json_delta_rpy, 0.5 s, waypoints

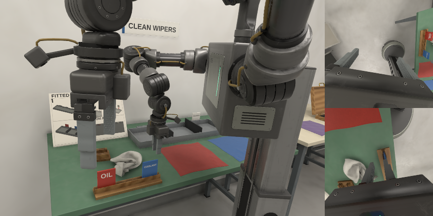R 320 -82 138, 0 0 -100, -47 88 0, 26. L 408 451 419, 0 0 -100, 0 -100 0, 110. Base. Camera 311 787 583, -1 -96 -28, -100 -1 6

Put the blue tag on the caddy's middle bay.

{"right": {"position": {"x": 19.4, "y": 34.3, "z": -26.7}, "rotation": {"roll": 0.0, "pitch": 0.0, "yaw": -0.1}}, "left": {"position": {"x": -0.1, "y": 0.2, "z": 0.0}}, "base": {"forward": 0.1, "left": 0.0, "turn_left": 0.0}}
